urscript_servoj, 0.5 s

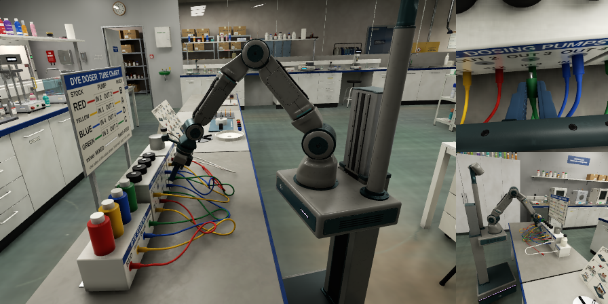R joints 34 33 17 112 -31 10 20, 598 -186 123, 44 -10 -89, -22 -98 0, 13. Torso joints 553. Base. Camera 581 835 599, -20 -91 -35, -97 22 -3
servoj([0.5941, 0.5804, 0.2977, 1.9600, -0.5373, 0.1774, 0.3443])
rq_move(224)
set_torso([0.553])
set_base([0.000, 0.000, 0.0000])

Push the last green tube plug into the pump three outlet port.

servoj([0.5841, 0.6053, 0.2852, 1.9221, -0.5405, 0.1532, 0.3444])
rq_move(255)
set_base([0.000, 0.000, -0.0005])
